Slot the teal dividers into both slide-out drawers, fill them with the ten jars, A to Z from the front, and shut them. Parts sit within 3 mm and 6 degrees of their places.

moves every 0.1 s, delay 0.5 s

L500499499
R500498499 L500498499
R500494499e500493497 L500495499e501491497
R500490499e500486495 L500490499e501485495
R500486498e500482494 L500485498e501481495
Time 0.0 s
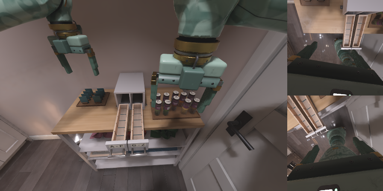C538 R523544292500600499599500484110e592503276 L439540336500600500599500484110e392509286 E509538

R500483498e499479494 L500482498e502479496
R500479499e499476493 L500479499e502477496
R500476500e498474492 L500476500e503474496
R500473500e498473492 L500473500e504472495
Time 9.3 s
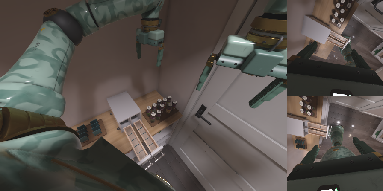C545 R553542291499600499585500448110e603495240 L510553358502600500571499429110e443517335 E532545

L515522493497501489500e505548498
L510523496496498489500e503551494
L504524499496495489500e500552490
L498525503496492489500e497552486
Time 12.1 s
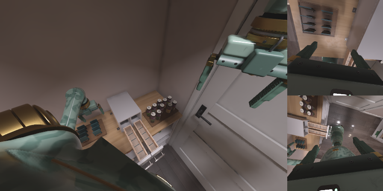C545 R553542291499600499585500448110e604495241 L413640335505600502587495550110e415607264 E532545

hold
hold
L501510500e502501498
L501522500500500500461e503502495
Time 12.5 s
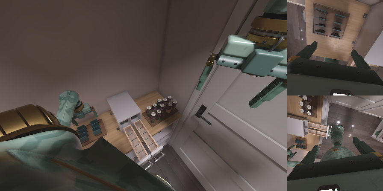C545 R553542291499600499585500448110e604495241 L407640331500600500584500554110e414606262 E532545

L500534499e508504494
L500542499
L500544500
L500543500
L500533500
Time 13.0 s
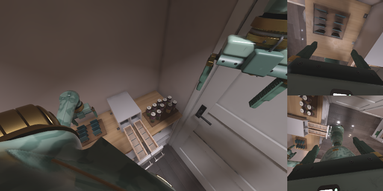C545 R553542291499600499585500448110e604495241 L407645331500600500584500554099e414607261 E532545

L500522500
L500511500
hold
hold
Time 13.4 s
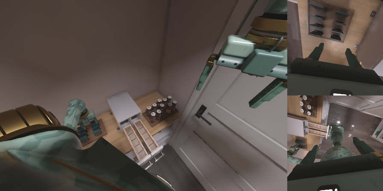C545 R553542291499600499585500448110e604495241 L407664331500600499584500554071e418609260 E532545

hold
hold
L502512500500500499500
L504524500
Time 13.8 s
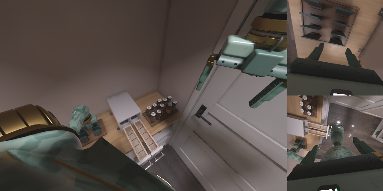C545 R553542291499600499585500448110e604495241 L407671331500600500584500554071e419609260 E532545

L503525500
L501521500
L500515500
L500508500
hold
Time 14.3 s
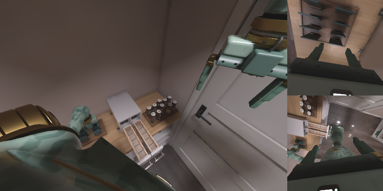C545 R553542291499600499585500448110e604495241 L408676331501600500584499554071e419609261 E532545

L501500500
L501500499500500500476
hold
hold
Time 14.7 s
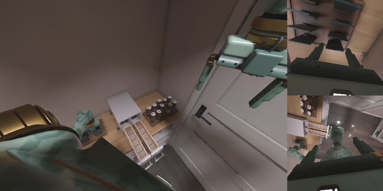C545 R553542291499600499585500448110e604495240 L408683331501600499584499554071e420609262 E532545

hold
hold
hold
L500486500
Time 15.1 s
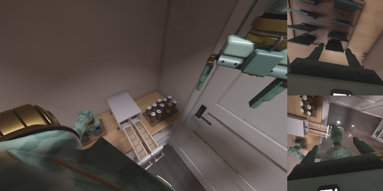C545 R553542291499600499585500448110e604495241 L408683331501600500584499554056e420609262 E532545

L500471500
L501458499
L504450497
L513450492499500500500
L524455486497500500500
L535465481495500500500
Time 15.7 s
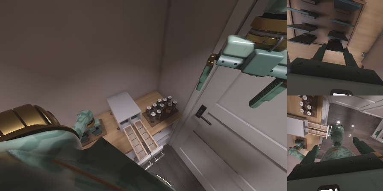C545 R553542291499600499585500448110e604495240 L408677331501600500584499554055e420609260 E532545

L543474477492500498500e496498495
L548479477490500496500e466485503
L550483478488500495500e448474517
L553488482487501495500e451469535
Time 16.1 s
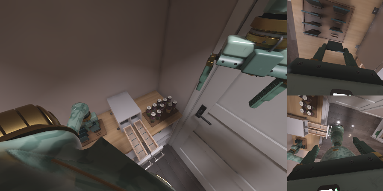C545 R553542291500600499585500448110e604495241 L414656328500600499584500554055e421610257 E532545

L555492490488501496500e468473549
L554497503492500498500e495488552
L552502513496500500500e518502547
L550505521501500503500e532508542
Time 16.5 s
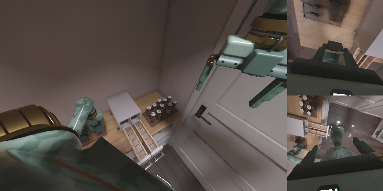C545 R553542291499600499585500448110e603495241 L431647320502599489585504553055e410604258 E532545

L548507527506500506500e536506541
L547508529509500507500e542507536
L546508530510500507500e548510526
L546509530509500507500e554510520
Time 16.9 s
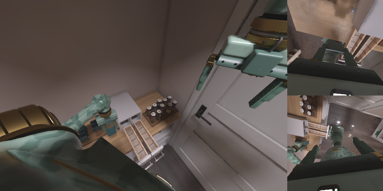C545 R553542291500600499585500448110e604495240 L457645320504597475585510551055e406598280 E532545

L545511528507500505500e554507515
L539519523505500503500
L529526516
L516525509
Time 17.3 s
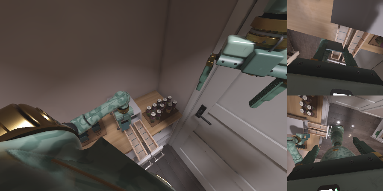C545 R553542291500600499585500448110e604495240 L475648330495598483584514552055e424602295 E532545

L506520504502500499500
L501511501
hold
hold
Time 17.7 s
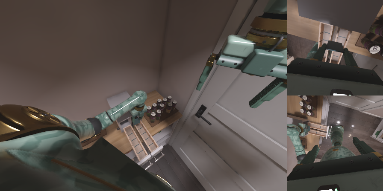C545 R553542291500600499585500448110e603495240 L492655342487599491583516553055e444604300 E532545

hold
L500501500
L499503499
L499505499500501500500
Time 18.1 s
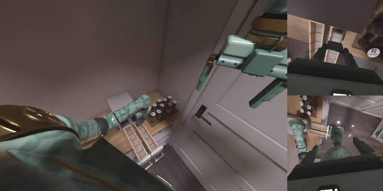C545 R553542291500600499585500448110e604495241 L495662343488599492583514554055e447604300 E532545

L498505499
L498505499
L499505499
L500505500
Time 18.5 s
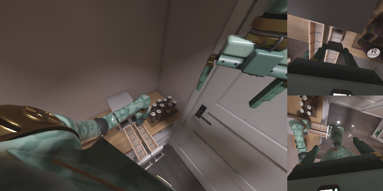C545 R553542291499600499585500448110e604495240 L495663343488599492583514553055e446604300 E532545

L500504500
L500504499501500500500
L500503499
L501502500
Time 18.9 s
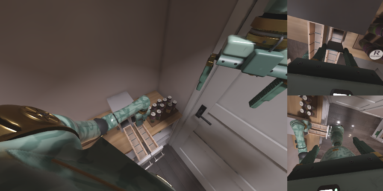C545 R553542291499600499585500448110e604495240 L494665343488599492584515553055e446604299 E532545

L500501500501500498500
L499502499503500495500
L497502499504500494500
L498502499504500494500
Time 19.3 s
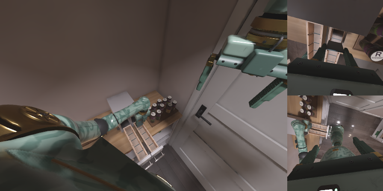C545 R553542291499600499585500448110e604495241 L494667343488599493584514553055e446605299 E532545

L498503499503500495500
L498503499503500496500
L499504499502500497500
L499505499
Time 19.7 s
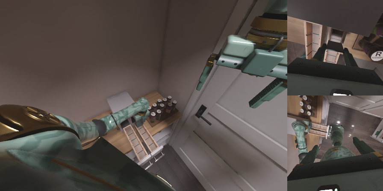C545 R553542291499600499585500448110e604495241 L494668343494600497584506553055e443605298 E532545

L500505500
L500505500
L500504500
L500504500
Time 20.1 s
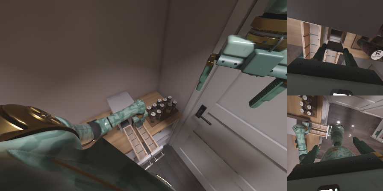C545 R553542291499600499585500448110e604495241 L493670342500600501584500553055e438606295 E532545

L500505500
L500505500
L500505499
L500504499
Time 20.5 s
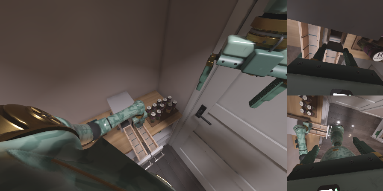C545 R553542291499600499585500448110e604495240 L493672342500600501584499554055e438606295 E532545

L500505499
L500505500
L500504500
L500504500
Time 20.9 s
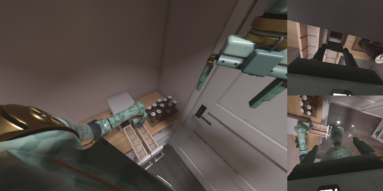C545 R553542291499600499585500448110e604495240 L493674342500600501584499554055e439606295 E532545

L500505500
L500504500500500500516
L500502500
hold
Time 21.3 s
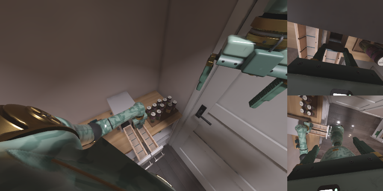C545 R553542291499600499585500448110e604495241 L493676342500600501584500554055e440606295 E532545

L499500499
hold
hold
L500497500
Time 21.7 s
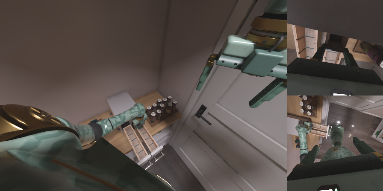C545 R553542291499600499585500448110e604495240 L493678342500600501584500554071e440606295 E532545

L500482500
L499466500
L494455498
L487452497
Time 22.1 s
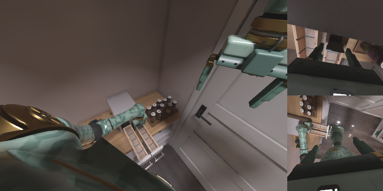C545 R553542291499600499585500448110e604495241 L493678342500600501584500554071e440607294 E532545

L473458494
L461469491
L452482489
L448492488
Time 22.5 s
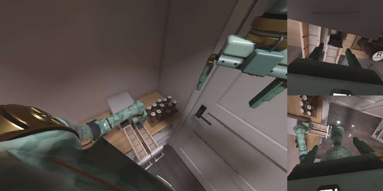C545 R553542291499600499585500448110e603495240 L492665342500600501584499554071e436606295 E532545

L447497488
L447499488
L447500488
L447500489e465478475
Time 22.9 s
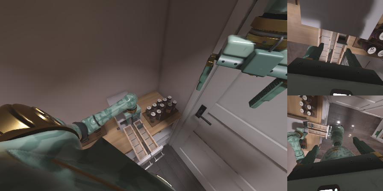C545 R553542291499600499585500448110e604495240 L476652339500600501584499554071e420601292 E532545

L448500489e470479473
L448500488e474479471
L447499488e478481470
L447500488e483484468
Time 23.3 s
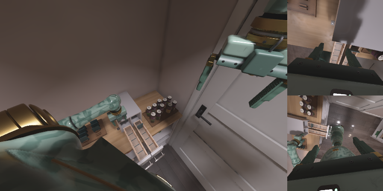C545 R553542291499600499585500448110e604495240 L453651333501600501584499554071e400592283 E532545

L447500488500500502500e488487469
L447500488e492489470
L447501488499500501500e494490472
L448503488e497493476
